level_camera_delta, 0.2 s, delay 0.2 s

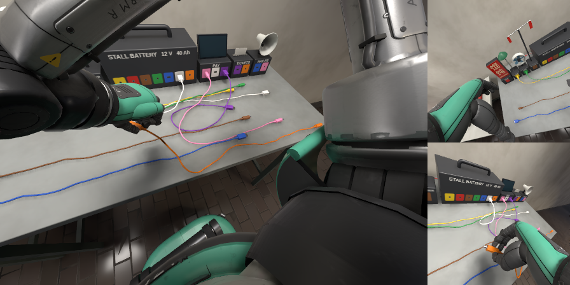R -136 259 211, -13 98 12, 47 -4 88, 6, tips 13 34 124, 25 55 125, 6 55 125, -10 42 56, -22 41 51. L -396 -51 43, 0 100 0, 56 0 -83, 96, tips 15 12 123, 21 -106 124, 4 -106 125, -13 -107 122, -28 -104 102. Base. Head -34 46. Camera 388, 10 82 56, 99 -12 0

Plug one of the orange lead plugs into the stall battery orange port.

R562510602499543500494t503518494i497490496m500493497r500500500l500500500 L500500500 B500500500
